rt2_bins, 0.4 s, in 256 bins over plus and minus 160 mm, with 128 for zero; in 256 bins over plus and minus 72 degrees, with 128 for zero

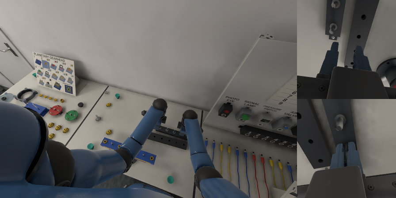R 541 -69 44, 0 0 -100, 100 0 0, 9. L 506 98 114, -1 0 -100, -100 0 1, 30. Base. Camera 102 24 908, 59 20 -78, 32 -95 0

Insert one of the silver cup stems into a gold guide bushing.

0 128 128 128 128 128 128 255 152 119 122 128 128 128 173 128 128 128
